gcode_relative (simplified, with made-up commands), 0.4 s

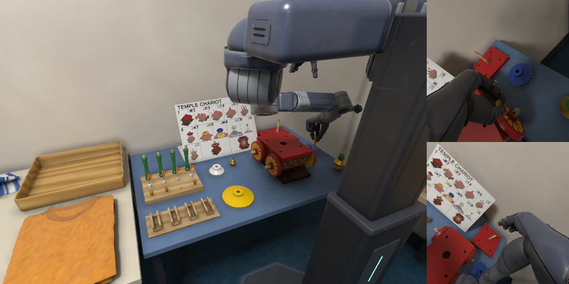R 422 -220 403, 0 0 -100, 99 17 0, 96, tips 15 -12 123, 21 106 124, 4 106 125, -13 107 122, -28 104 102. L 347 -296 119, 0 1 -100, -97 24 1, 3, tips 15 -38 124, 24 -54 125, 6 -58 125, -10 -43 56, -22 -42 51. Base. Camera -343 458 625, 82 -30 -49, -35 -94 -2

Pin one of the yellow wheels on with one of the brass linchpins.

T1 G91 G1 X0.2 Y0.3 Z0.0
T2 G91 G1 X-1.3 Y-2.1 Z-15.0 A0.0 B0.0 C0.0 S0.0
